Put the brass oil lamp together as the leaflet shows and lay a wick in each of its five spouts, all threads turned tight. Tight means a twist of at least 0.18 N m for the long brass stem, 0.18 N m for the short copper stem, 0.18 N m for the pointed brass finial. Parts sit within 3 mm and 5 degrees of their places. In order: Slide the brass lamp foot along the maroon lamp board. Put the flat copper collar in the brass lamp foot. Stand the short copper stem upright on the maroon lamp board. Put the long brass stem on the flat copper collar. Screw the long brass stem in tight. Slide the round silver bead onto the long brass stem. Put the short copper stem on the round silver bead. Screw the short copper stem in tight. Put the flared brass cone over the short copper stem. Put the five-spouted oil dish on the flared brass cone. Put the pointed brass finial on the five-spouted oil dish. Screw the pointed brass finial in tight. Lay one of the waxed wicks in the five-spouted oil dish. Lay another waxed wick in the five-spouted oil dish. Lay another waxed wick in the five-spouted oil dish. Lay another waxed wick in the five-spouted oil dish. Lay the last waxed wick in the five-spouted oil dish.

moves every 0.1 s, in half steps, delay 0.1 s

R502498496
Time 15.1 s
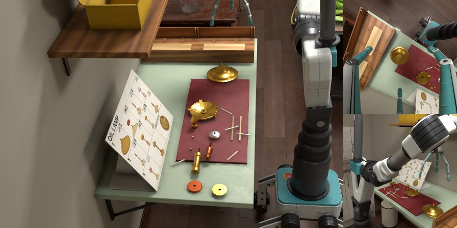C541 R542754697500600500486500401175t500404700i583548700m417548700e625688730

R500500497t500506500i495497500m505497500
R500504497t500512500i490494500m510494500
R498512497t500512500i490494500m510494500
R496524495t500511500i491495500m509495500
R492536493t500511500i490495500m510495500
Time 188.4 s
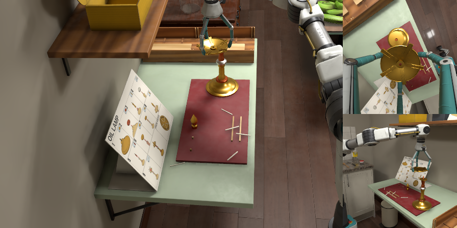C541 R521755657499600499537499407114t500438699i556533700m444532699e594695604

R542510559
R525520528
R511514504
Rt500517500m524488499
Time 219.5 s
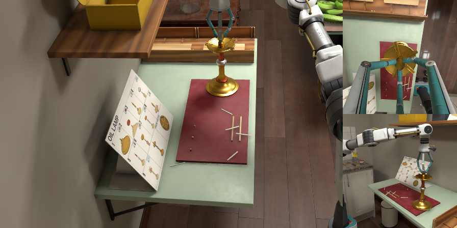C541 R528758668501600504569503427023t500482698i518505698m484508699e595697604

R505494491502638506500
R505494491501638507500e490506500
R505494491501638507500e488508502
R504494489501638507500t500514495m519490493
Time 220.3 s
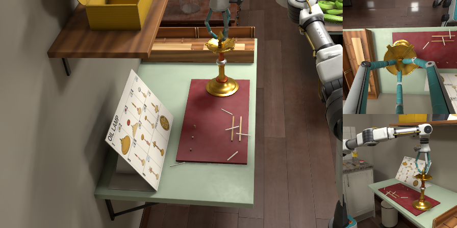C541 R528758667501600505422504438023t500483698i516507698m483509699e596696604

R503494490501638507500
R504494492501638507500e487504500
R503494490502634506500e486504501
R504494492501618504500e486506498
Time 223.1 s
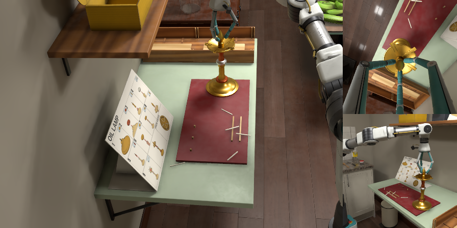C541 R528757667500600505400501495032t500479697i520509699m480512699e596695604

R505498493499362493500t500497502i502503501e488514502
R505498496499362493500
R505498496499362493500t500498501i500502501
R506498495499362493500i500501500
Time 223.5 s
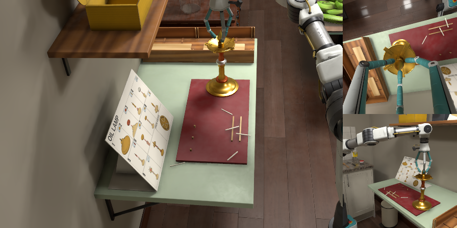C541 R528758667501600505436504423037t500475699i522512700m478513699e595696604

R505496493499362496500t500499500
R505496493499360496500
R503496495499360496500
R503498495499362493500
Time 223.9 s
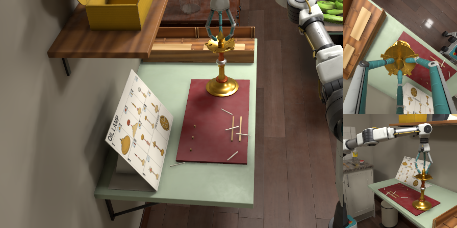C541 R528758667500600504514504401038t500474699i522513700m478513699e596696604

R503498495499362493500
R503496495501362494500e490512503
R505496493501362494500
R505498493499362496500
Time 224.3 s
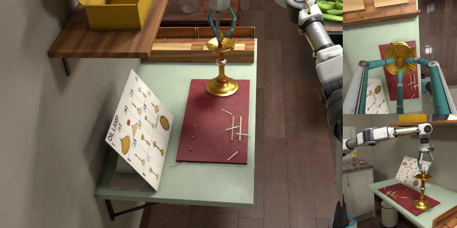C541 R528757667501600504583502444038t500474699i522513700m478513699e595697605

R506498495499362493500
R503498495499362493500
R503496495501362494500
R503496495499360496500
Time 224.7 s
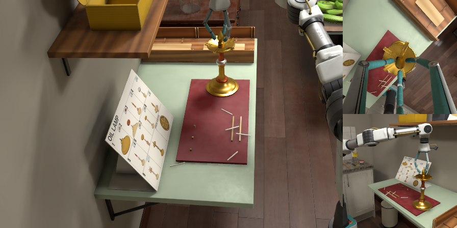C541 R528758667501600505597498523038t500474699i522513700m478513699e595697605

R506496495498360494500
R506498495499362493500e488512502
R503498495499362493500
R503498495499362496500
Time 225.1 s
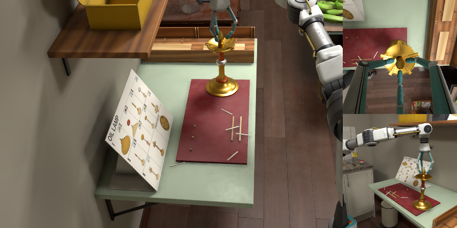C541 R528757667501600505548495588038t500474699i522513700m478513699e595698605

R506496495498362494500
R505496493499372496500
R505496493501390494500
R503498495500420497500
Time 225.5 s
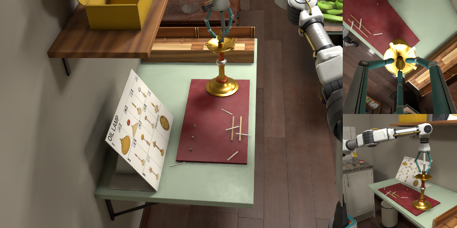C541 R528757667500600504470496595038t500474699i522513700m478513699e596698605

R503498495500456497500
hold
hold
hold
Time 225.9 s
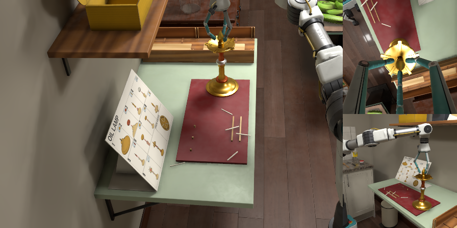C541 R528758667501600505446497584038t500474699i522513700m478513699e595698605

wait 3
R506500495
hold
hold
R503498495
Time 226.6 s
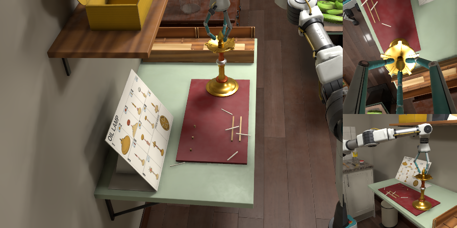C541 R528758667501600505446497584038t500474699i522513700m478513699e595698605

hold
hold
R503496495500506500500t500502500i497499500m502499500
R505496493501514502500t500508500i493496500m506496500
R505496493500534503500t500512500i489494500m510494500
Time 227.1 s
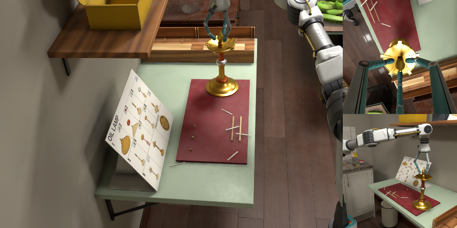C541 R528758667501600505449496586033t500477699i520512700m480512699e595698605

R505498493500554503500t500511500i490494500m509494500
R505498496501586504500t500500499i497498498m503498498
R503498495501612504500t500505496i488495494m509493495e489504499
R503500495501630507500t500511494i480491491m517488492
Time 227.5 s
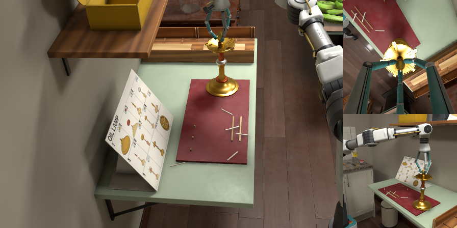C541 R528758667501600505491495599026t500482699i518508700m483511699e595698605

R505498493501636507500t500514495i478491492m518487493
R505496493501638507500t500513496
R505496493501638507500m516488493
R505496493501638507500m516487493e490506500
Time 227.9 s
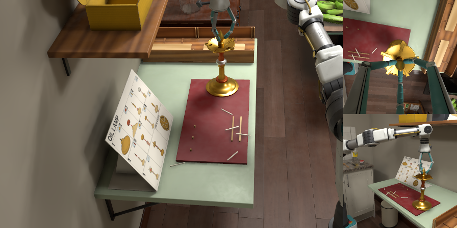C541 R527758667501600504567496574023t500483698i517508699m485510698e595697605

R507496492501638507500e491506502
R507496492501638507500e490506503
R507494492502638506500i478493492m515487494e488502502
R507494492502638506500
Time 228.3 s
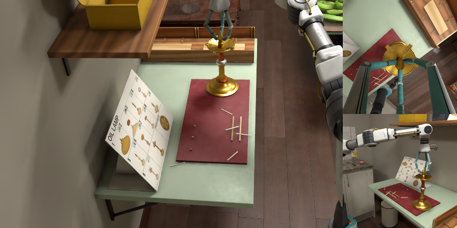C541 R528758667500600505600499501023t500482698i517507699m485510698e596698605

R507496492501638507500
R505496493501638507500
R504496492501638507500
R504496492501638504500
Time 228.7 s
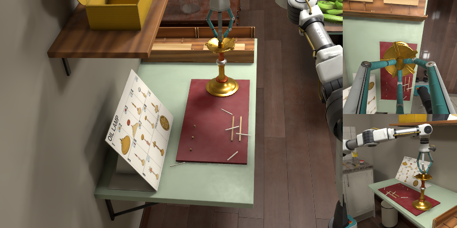C541 R528758668500600504568503427023t500482698i516508699m484509698e596697605

R504494492501638507500
R504496492501636507500
R504494492502636506500e490508500
R504494492502638506500i480494493
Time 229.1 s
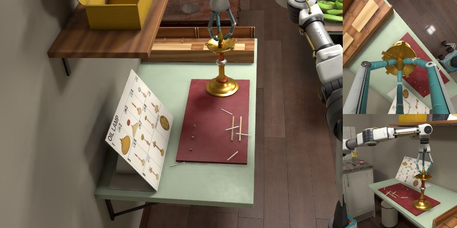C541 R528758667500600504493504400023t500482698i516508698m484509698e596696604

R504496492501638507500
R504496492501638507500
R505496493501638507500
R505496493501638504500
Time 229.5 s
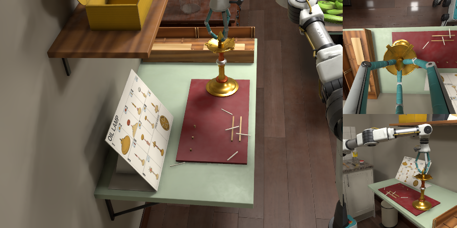C541 R528758667500600504421503438023t500482698i515508698m483508699e596696604

R505496493501638504500
R505496493501638507500
R505496493501634507500
R505496493502620506500e490508500
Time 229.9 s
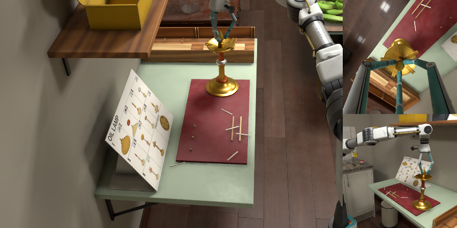C541 R528758667500600504401500516024t500482698i515509698m482508699e596695604

R505496493501596504500i482492494m519489493
R505496493500562503500
hold
hold
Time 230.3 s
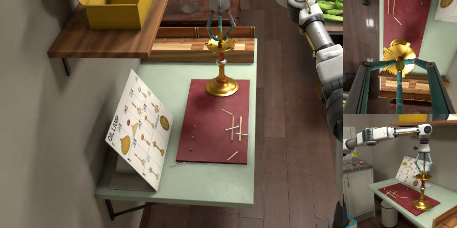C541 R528758667500600504418498557024t500483698i515509699m483509699e596695604

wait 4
R505494493
hold
hold
R505494493502498499500t500506498i491495497m510494497
R505494493502492499500t500501500i499500500m500500501
R505494493502474499500t500499500i501501500m499500500
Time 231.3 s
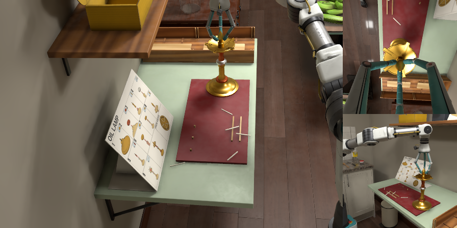C541 R528758667501600505417498556025t500482698i516509699m482510700e596695604

R506496495499450498500t500498500i501501500m499501500
R506496495499416496500t500498500i502501500m499501499
R505498493499386496500t500498500i502501500m499502500
R505498493501370494500t500498500i502501500m498502500
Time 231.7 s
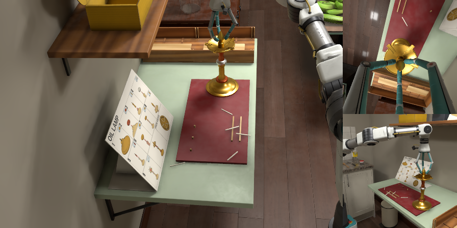C541 R528758667501600505401500516030t500480698i518511699m480511699e596695604

R505498493499364493500t500497500i503501500
R505496496499362493500t500497501
R503496495499362493500t500497501i502501500
R503498495498362494500e488516502
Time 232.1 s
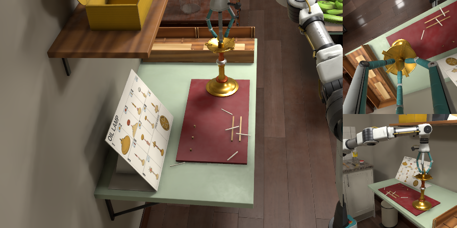C541 R528758667501600505421504438036t500476699i521512699m478512700e595695604

R505498493499362496500t500499500
R506498495501360494500t500499500i501500500
R505496493501360494500
R505496493499362493500
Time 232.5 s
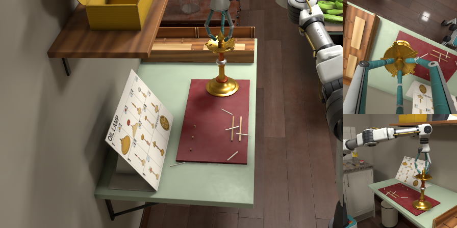C541 R528758667500600505493505400038t500475699i522513699m478512700e596697605

R503498495499362493500
R503498495499362493500
R505498496501362494500
R505496493501362494500
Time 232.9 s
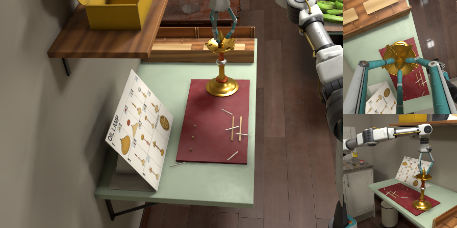C541 R528758667501600504569503428038t500475699i522513699m478512700e595696604

R505496493499362496500e492514503
R503496495498360494500
R503498495498360494500
R505498496501362494500
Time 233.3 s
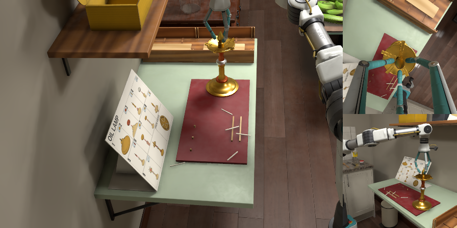C541 R528758667501600504600499503038t500475699i522513699m478512700e595698605

R505496493501362494500
R506498495501362494500
R503498495499362493500
R503498495499362493500
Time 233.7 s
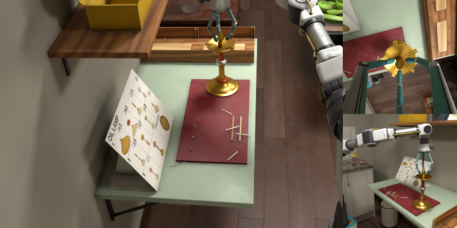C541 R528758667501600505565496576038t500475699i522513699m478512700e596697605

R503496495498362494500
R505496493498360494500e490510500
R505498493498364494500e490512500
R505498493499380496500e490512503
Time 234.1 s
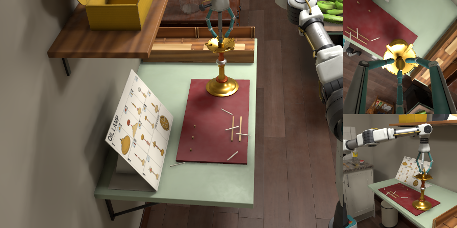C541 R528758667501600504488496599038t500475699i522513699m478512700e596698605

R505498496499404496500
R505496493500440497500
R503496495
hold
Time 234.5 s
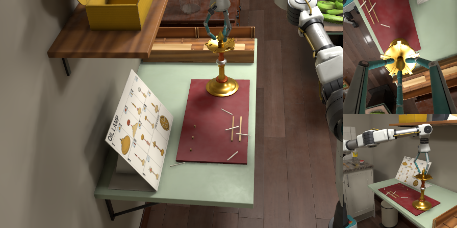C541 R528758667501600504447497584038t500475699i522513699m478512700e596699605

R505498493500498500500
R505498493
hold
Rt500502500i498499500m503499500
R503496495500506500500t500508500i493496500m508496500
R503496495501514502500t500511500i490494500m511494500
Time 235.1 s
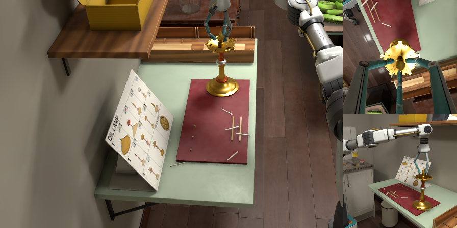C541 R528758667501600504446497584035t500476699i521512699m480512700e596699605

R503496495501534502500t500511500i490494500m505497500
R505498493500556503500t500505497i490495496m511493495
R505498493501590504500t500515493i477489489m524485488
R505498496499618506500t500523489i466483483m534479482
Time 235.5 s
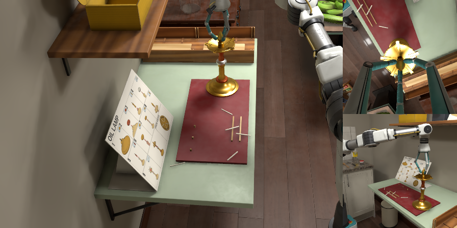C541 R528758667501600504467496594025t500483699i518509700m483510700e596698605

R505496493501638507500t500522491i467484484m532480484
R505496493501644507500i466486485
R505496493502646506500t500525490i461485482m535477482e490504500
R506496495502646506500t500523491i462486483m533478483e490506500
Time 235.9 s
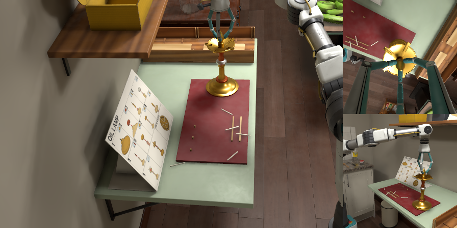C541 R528759667501600504545496589023t500484697i518507699m485510699e596698605

R506496495501648507500t500524490i461485481m534477482
R508496494501648507500t500528488i456483478m538474478
R508496494501648507500t500532486i452481474m542472475
R508496494502648506500i452482475
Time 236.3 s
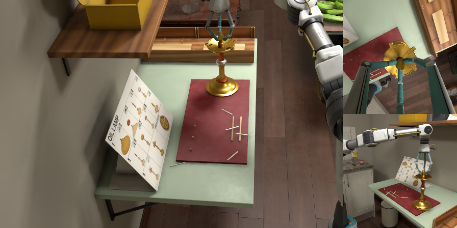C541 R527759667501600504598498522022t500484697i518506699m486509698e595697605

R508494494502648506500m541473476
R508496491502646506500i452483475
R508496491501646507500e493508501
R508496491501646507500e493510501
